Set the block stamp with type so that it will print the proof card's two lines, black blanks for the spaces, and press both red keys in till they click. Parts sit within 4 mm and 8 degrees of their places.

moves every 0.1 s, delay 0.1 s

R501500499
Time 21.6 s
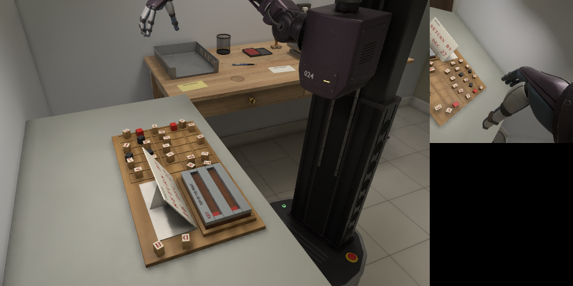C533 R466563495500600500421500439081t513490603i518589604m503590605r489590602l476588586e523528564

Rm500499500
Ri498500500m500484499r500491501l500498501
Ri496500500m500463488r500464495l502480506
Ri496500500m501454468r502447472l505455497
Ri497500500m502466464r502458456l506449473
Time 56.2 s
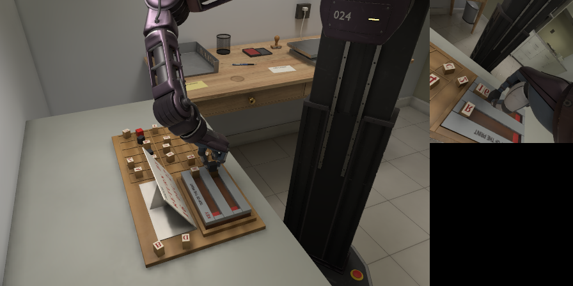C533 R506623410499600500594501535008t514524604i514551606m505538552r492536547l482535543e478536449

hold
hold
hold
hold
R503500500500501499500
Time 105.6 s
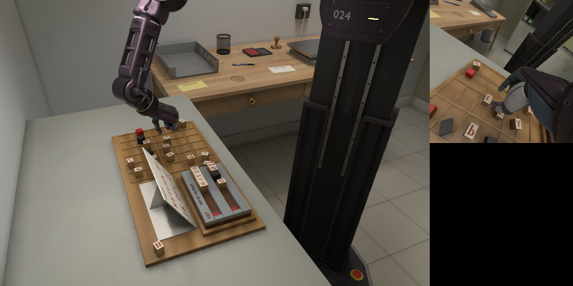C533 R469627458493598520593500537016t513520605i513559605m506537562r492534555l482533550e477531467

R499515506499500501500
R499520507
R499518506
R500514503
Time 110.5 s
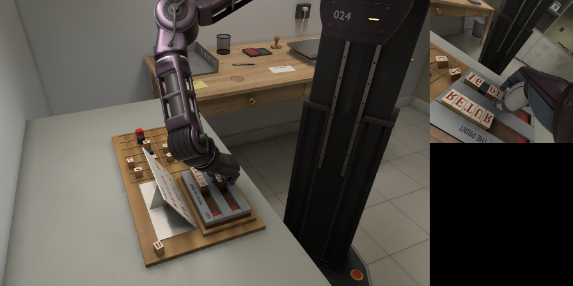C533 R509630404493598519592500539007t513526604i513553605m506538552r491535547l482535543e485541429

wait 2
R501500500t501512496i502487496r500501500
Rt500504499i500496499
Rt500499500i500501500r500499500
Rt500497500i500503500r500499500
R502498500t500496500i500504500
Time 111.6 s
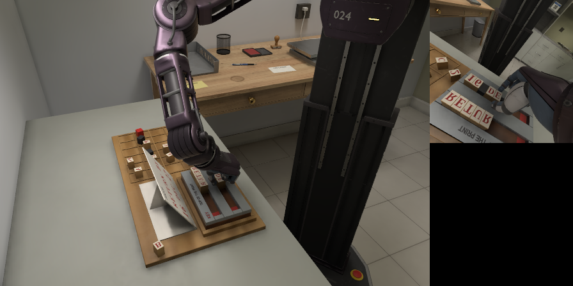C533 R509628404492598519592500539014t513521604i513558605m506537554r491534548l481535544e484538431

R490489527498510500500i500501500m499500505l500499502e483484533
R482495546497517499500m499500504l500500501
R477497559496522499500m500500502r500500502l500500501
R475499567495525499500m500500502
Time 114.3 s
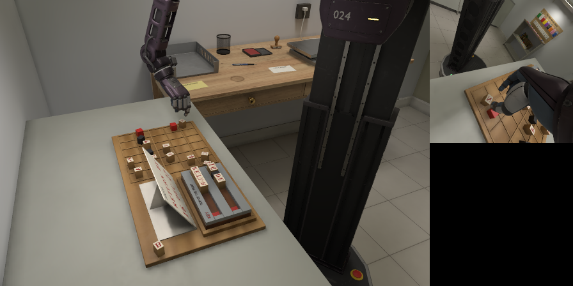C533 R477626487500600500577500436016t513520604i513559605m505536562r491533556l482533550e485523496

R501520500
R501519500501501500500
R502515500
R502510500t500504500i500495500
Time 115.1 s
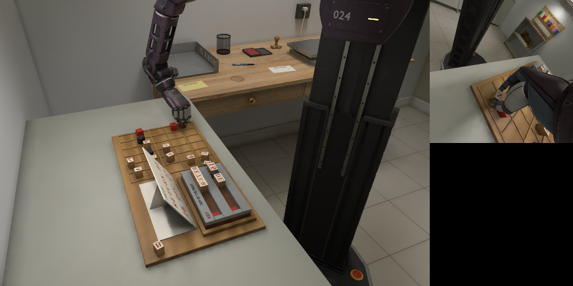C533 R478636487500600500576500435010t513523604i513555605m505536562r491533556l482533550e484532490

Rt500499500i500498499
R501499499t500506498i501492497m500500499r500500499l500500499
Rt501513496i502486495m500500497r500500497l500500498
Rt502518494i503484494l501500498
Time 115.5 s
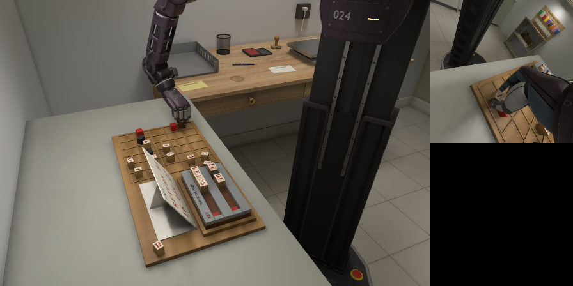C533 R478636487500600500576500435008t513524604i513552605m505536562r491533555l482533549e484532490

R501497499m500500497r500500497l501501498
R501492499m500500497l501501498
R501484499r500500498l500500498
R501476499m500500497r500500498l500500498
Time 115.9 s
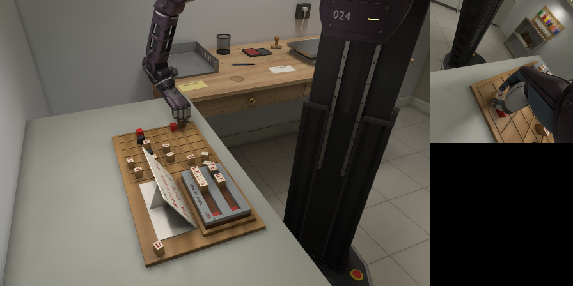C533 R478635487500600500576500435007t513525604i514552605m505537558r492534552l482534546e484529492

R503472493500497500500
R506472481500494500500m500500498r500500498l500500498
R510478465500488499500
R513486449500483499500m500501498r500501498l500501498
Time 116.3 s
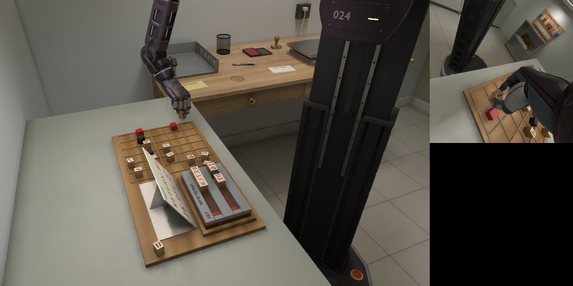C533 R479624483499600500580501439007t513525604i514552605m505537555r492533550l482534544e485519498

R515493438500479500500
R516498434500479500500
R517500435500479500500
R517500435500478499500r500501499
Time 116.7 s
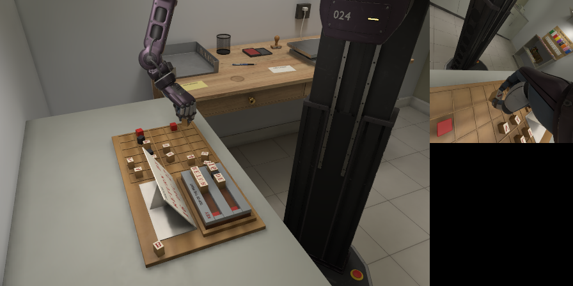C533 R484622460500600500593500463007t513525604i514552605m505538553r492534548l482535543e482523491

R517499435500478500500
R517499435500478500500
R517500435499479500500
R517500436500479500500
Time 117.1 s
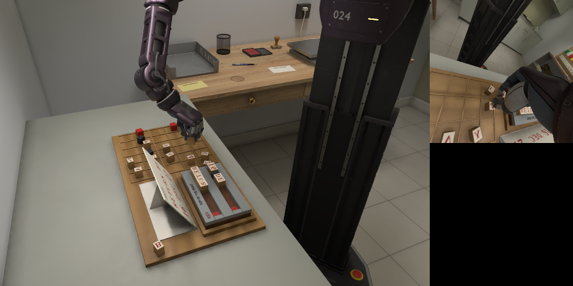C533 R490622435500600500600500492007t513525604i514552605m505538553r492535547l482535543e478530473

R517500436500479500500
R517499435500478500500
R516500439499480500500
R515501447500483501500
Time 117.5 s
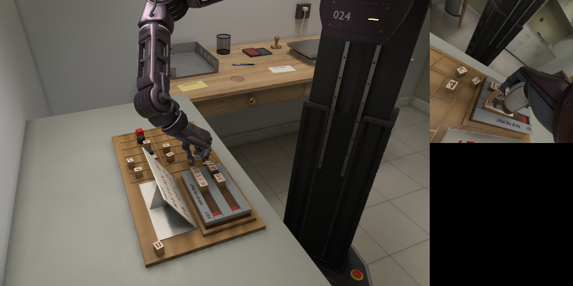C533 R496622409500600500598500521007t513525604i514552605m505538553r492535547l482535543e478537448

R512502461500487501500
R507502476500492500500
R503501490499496500500
hold
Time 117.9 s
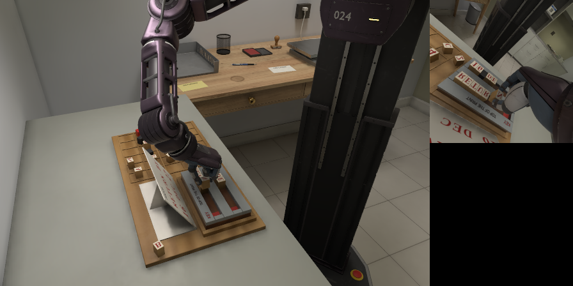C533 R500623395500600500593500536007t513525604i514552605m505538553r492535547l482535543e482540436

R502500500
Rt503517495r500501500
hold
hold
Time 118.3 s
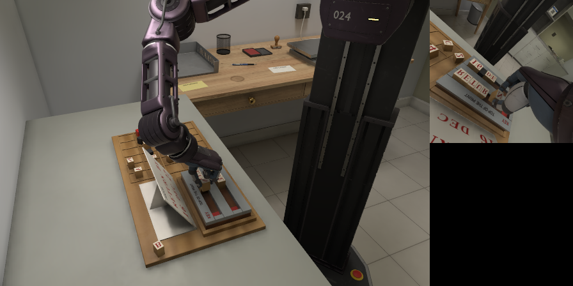C533 R500623395500600500593500537007t513525604i514552605m505538553r492536547l482535543e482540436

hold
R501499502
hold
hold
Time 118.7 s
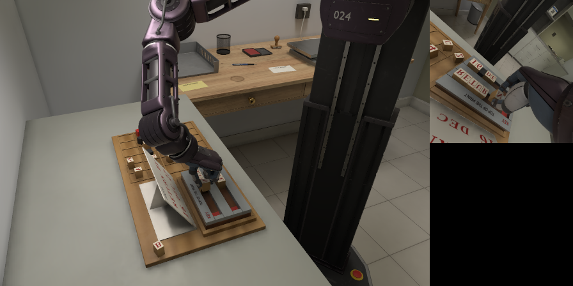C533 R500623395500600500593500537007t514525604i514552605m505538553r492536547l482535543e482539436

R500500501
hold
hold
R503506500501500500500
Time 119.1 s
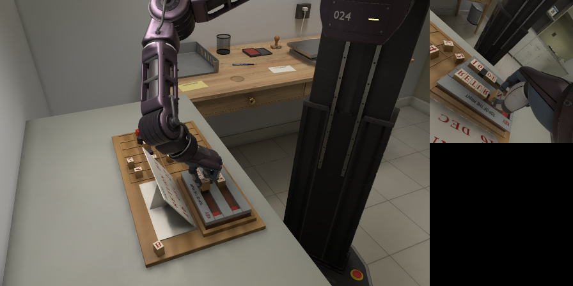C533 R500623395500600500593500537007t514525604i514552605m505538553r492536547l482535543e482539436

R504512500
R503516501
R501515502
R500511503
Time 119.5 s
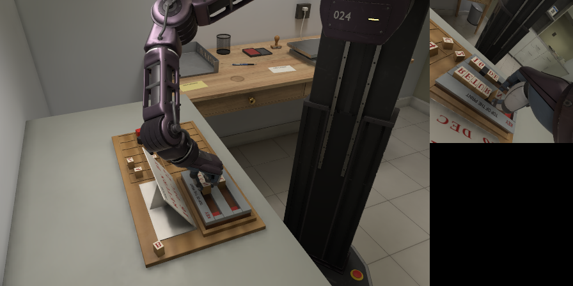C533 R500628396500600501593500537007t514525604i514552605m505538553r492536547l482535543e484543434

R500506503
hold
hold
hold
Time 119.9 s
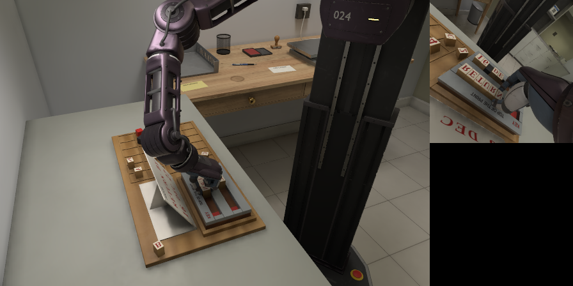C533 R500630396500600500593500537007t514525604i514552605m505538553r492536547l482535543e485544434

R501500500t501513496i501489496
Rt500504499i500496499
Rt500499500i500501500
Rt500497500i501503500
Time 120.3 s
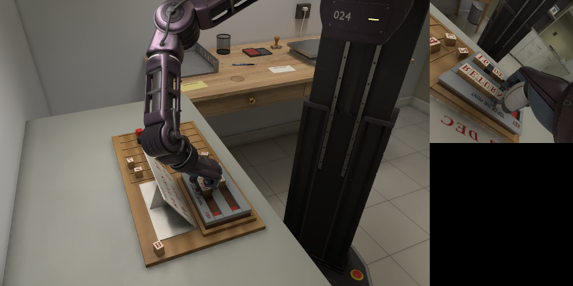C533 R500630396500600500593500537008t514524604i513553605m505538553r492536547l482535543e485544434

R501498500t500496500i501503500
R501495500
R501488500i500502500m500499503r500500501l500500501
R501483503500501500500i499502500m500500505r500497503l500499502
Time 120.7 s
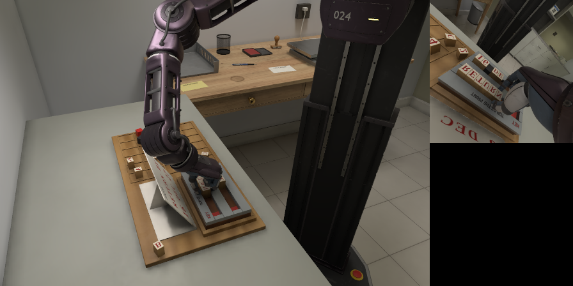C533 R500629396500600500593500537014t514521604i514556605m505537553r492536547l482535543e484543435

R501483513500505500500t499499500i499502500m500500505r500498505l500498505
R500488526500510500500m500500505r500499503
R498494545500516500500m500500502r500500502e484484548
R497498558499520500500m500500502r500500502
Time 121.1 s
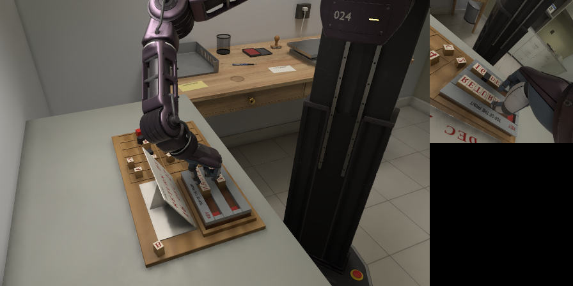C533 R500624403500600500596500529015t513520604i513559605m505537560r492534552l482533547e479538447

R497499565499523500500m500500502l501500501
R498500566500524500500r500500502l501500501
R499504559500521499500r500500502l501500501
R499508549500518500500m500500501l500500501
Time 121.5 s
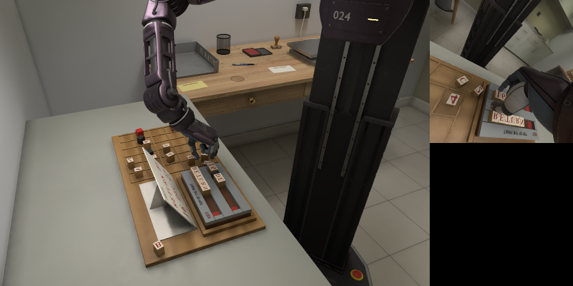C533 R498624428500600500600500498016t513520604i513559605m505537562r492534554l482533549e478531473

R499508531500512500500l500500501
R499505517500507500500l500500501
R500502506
hold
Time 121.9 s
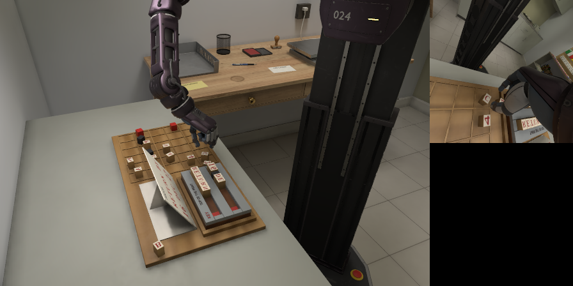C533 R498626439500600499599500483016t513520604i513559605m505537562r492534555l482533550e479530480

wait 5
R501500499
hold
R501499499
R501499499
R501501499
R501507501501500500500
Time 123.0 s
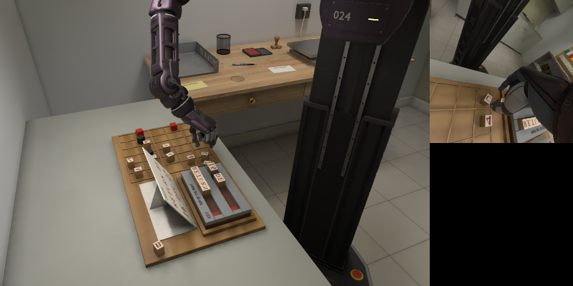C533 R498627439500600499599500483016t513520604i513559605m505537562r492534555l482533550e479530480

R502514502
R502518502
R501518502
R501514501
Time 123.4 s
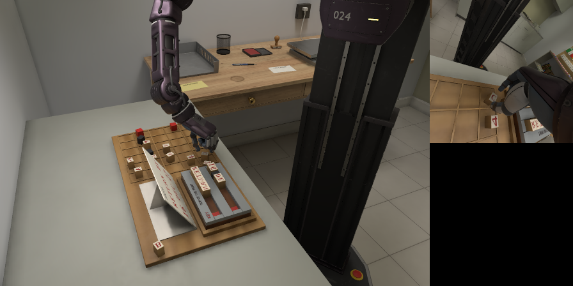C533 R498633440500600500599500483016t513520604i513559605m505537562r492534555l482533550e479534477

R501510501t500504500i500496500
R501506499
Rt500504500
Rt500504500i500496500
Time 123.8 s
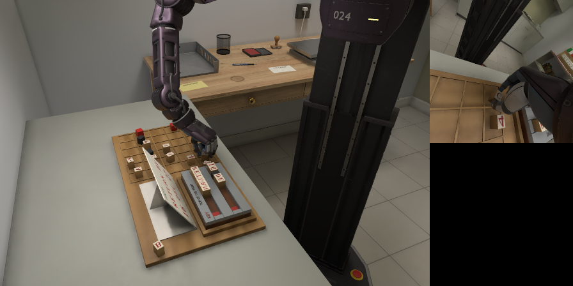C533 R498636440500600500599500483010t513523604i513555605m505537562r492534555l482533550e480536475

hold
Rt500499500i499500500
R501500500t501506498i501494498m500500499l500500499
Rt501513496i502487496m500500497r500500498l500500498
R501497500t502517494i503484494l501500498
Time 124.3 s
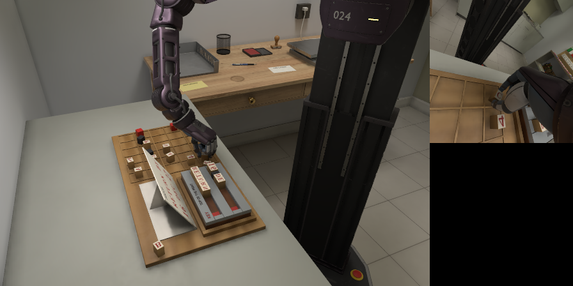C533 R498636440500600500599500483008t513525604i513554605m505537562r492534555l482533549e480536475

R501492500t501516495m500500497r500500497l501500498
R501482500t501516495i502484494m500500497l501500498
R501468499r500500498l500500498
R503464493500498500500m500500497r500500498l500500498
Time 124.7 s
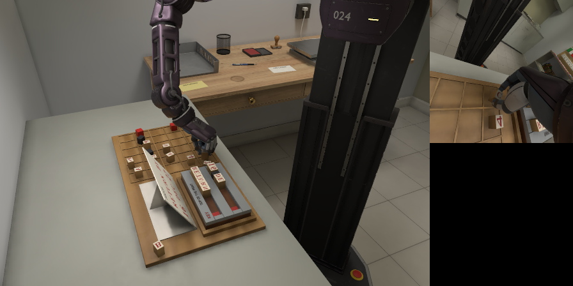C533 R498631440500600500599500483007t513525604i513552605m505537558r492534552l483533547e479532479

R507471482500493500500
R512483466500487500500m500500498r500500498l500501498
R516492450500481500500m500500498r500500498
R519498440501477500500e495515438
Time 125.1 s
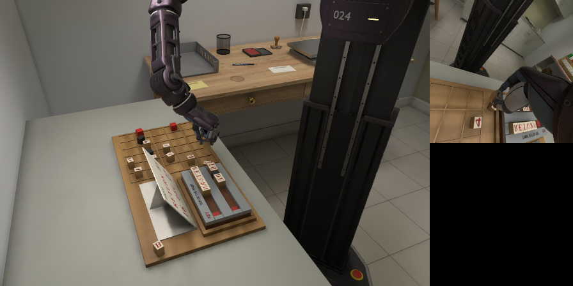C533 R501621432500600500600500495007t513525604i513552605m506537555r492533550l482533544e478531473

R520500436501476500500e500516429
R519500441500478500500m500501499r499501499l500501499e505513433
R518501448499480500500
R514501462500485500500
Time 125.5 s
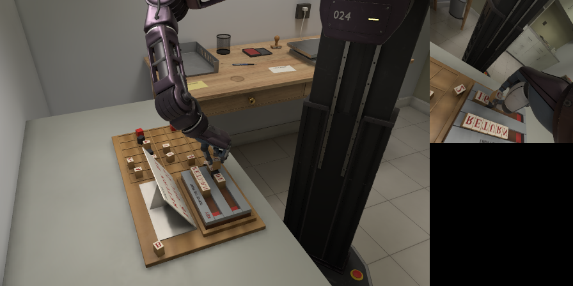C533 R508621408500600500597500526007t513525604i513552605m506537553r492534548l482534543e479536447

R509502477500491500500
R504502490500496500500r500501499
R502501497
hold
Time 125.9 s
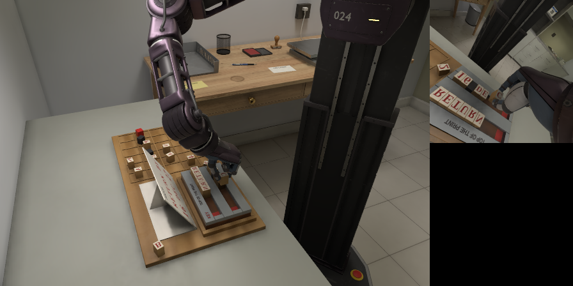C533 R511622400500600501593500537007t513525604i513552605m506538553r491535547l482535543e481538439

hold
R501506502499500501500
R501513503
R501517503499501500500
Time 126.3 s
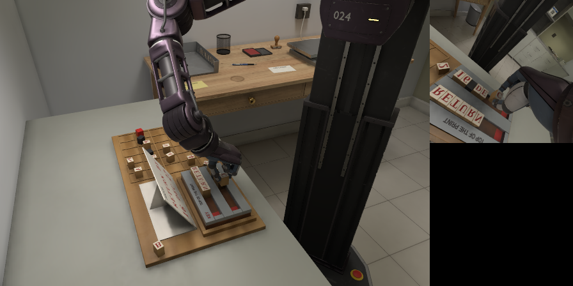C533 R511624400500600500593500537007t513525604i513552605m506538553r492535547l482535543e481539439

R501516502
R501511502
R500506503
R500502502
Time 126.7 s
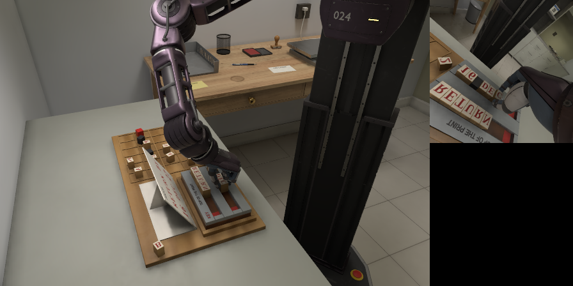C533 R511629401500600499593500536007t513525604i513552605m506538553r492535547l482535543e483542439

hold
hold
R501500500t502513496i502489496r500501500
R501501500t501504499i501496499
Rt500499500i500501500r500499500
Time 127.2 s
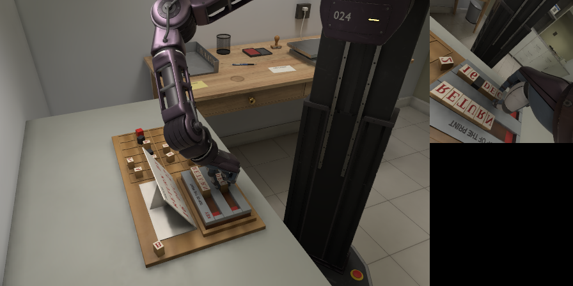C533 R510630401500600499593500536008t513525604i513553605m506538553r492536547l482535543e483543439

Rt500497500i500503500r500499500
R501497500t500497500i500503500
R501494500
R501488500t500498500m500499503r500500502l500500501
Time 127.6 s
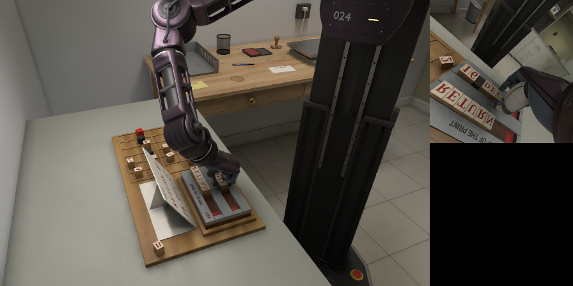C533 R510629401500600499593500536012t512522604i513556605m506538553r492535547l482535543e482542439

R500483502500499500500t500498500i500502500m500499506r500499503l500499503
R492484509501496500500m500499506l501498503
R482491520502493501500m500500505r500499505l500499504
R468496532503489502500m500500504r500500504
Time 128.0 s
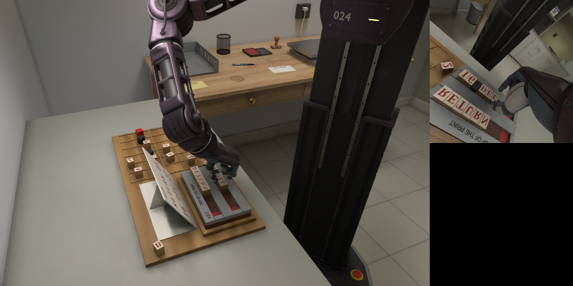C533 R508624403500600500592500539015t512520604i513558605m506536559r492534550l482533546e480538442

R458499542504486502500m500500502r500500503l500500503
R453499548505484503500m500500501r500500502e493488520
R453500549505483503500e494485517
R453499548504483503500l500500501e494486516
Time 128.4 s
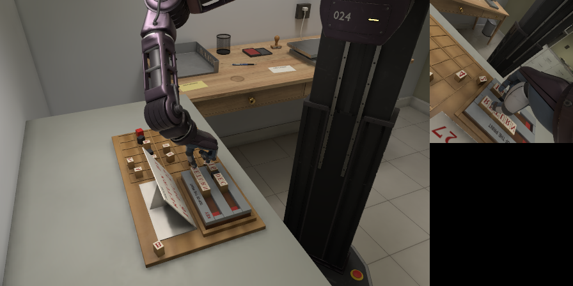C533 R492624420497600505583500556015t512520604i513559605m506536562r492533555l482533549e477534450

R453500548504483503500
R452500548504483504500
R452499549504483505500
R453499549504483505500
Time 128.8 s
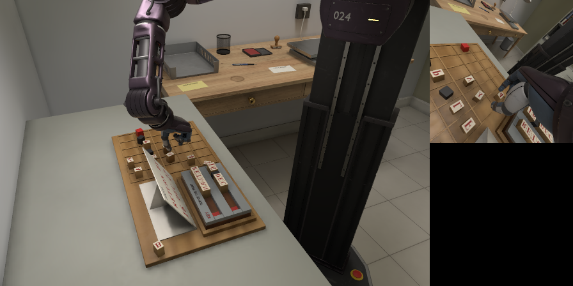C533 R473624439491599508568500573015t512520604i513559605m506536562r492533555l482533550e476531458

R454500548503484504500
R458504543503485504500
R465508536502487504500
R477508524501491503500
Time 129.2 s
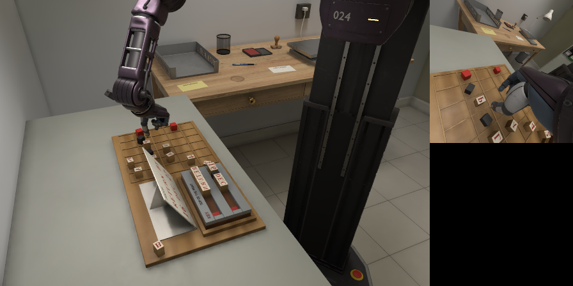C533 R456625457485598509552500586015t512520604i513559605m506536562r492533555l482533550e476531464

R487504513501495502500
hold
hold
R501500499
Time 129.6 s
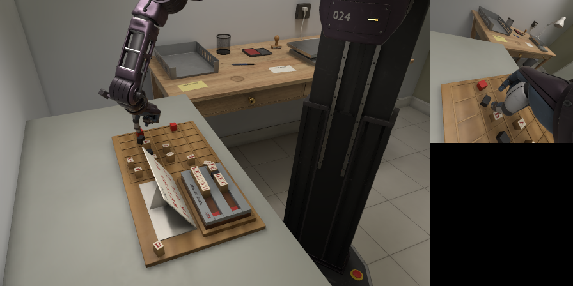C533 R450626462482598510546500589015t512520604i513559605m506536562r492533555l482533550e477532465

hold
hold
R498507501
R495515503500500501500
R494520503
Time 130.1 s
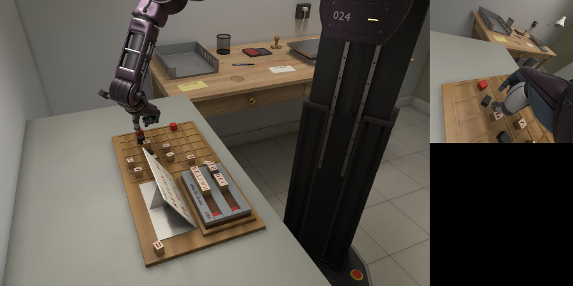C533 R450628463482598509546500589015t512520604i513559605m506536562r492533555l482533550e477534463

R495519503
R498515501
R500510501t500504500i499497500
R501505500
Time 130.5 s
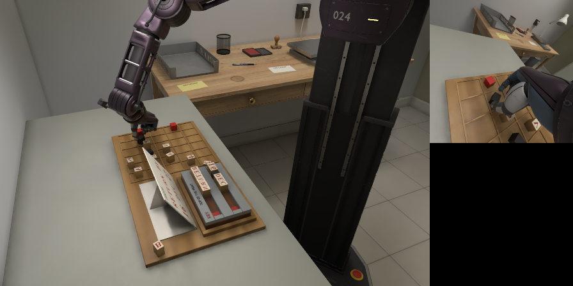C533 R448635464481598510546500589015t512520604i513558605m506536562r492533555l482533550e479540459

R501503500i500497500
Rt500503500i500496500
hold
Rt500503500i500500501
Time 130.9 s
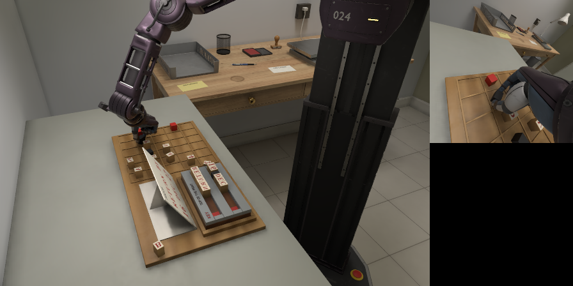C533 R448637464481598510546500589009t513524604i512555605m506536562r492533555l482533550e479541459

Rt501504499i501495499
Rt501510497i502488496m500500498r500500498l501500498
R501497500t502515495i503482493m500500497
R501492500t501515495r500500497
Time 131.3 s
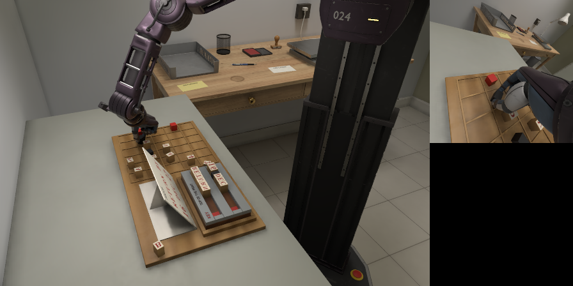C533 R448637464481598510546500589007t513525604i513553605m506537561r492533554l482533549e479541459

R502484500t501517495m500500497l501500498
R502476500r500500498
R506472495500502500500m500500497r500500498l500500498
R514471487500504500500
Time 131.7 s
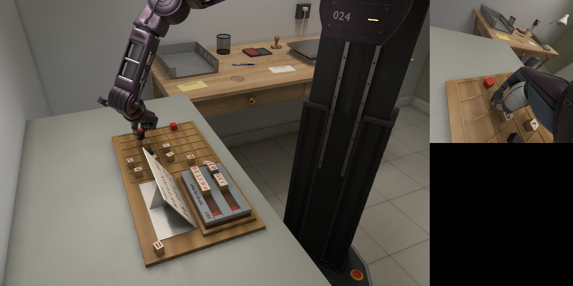C533 R448630464481598509546500589007t512526604i513553605m506537557r492533551l483533547e477534464

R525477474500508500500m500500497r500500498l500500498
R537486462500511500500
R544494455500514500500
R547498453500514499500t502517494m500501499r500501498l500501499e500501473
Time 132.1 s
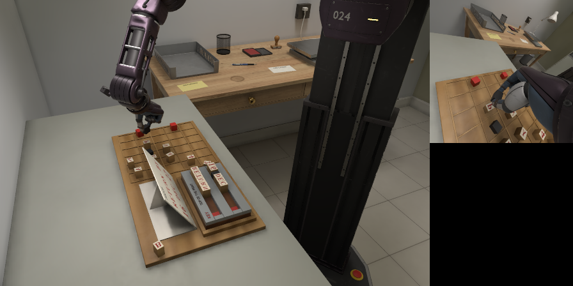C533 R458623453482598511556501583007t512526604i513553605m506537554r492533549l482533545e476530462

R547500452500514499500e501500467
R547500452500514500500e502502466
R546500453500515500500e504506469
R546500453500515500500m500500499r499501499l500501499
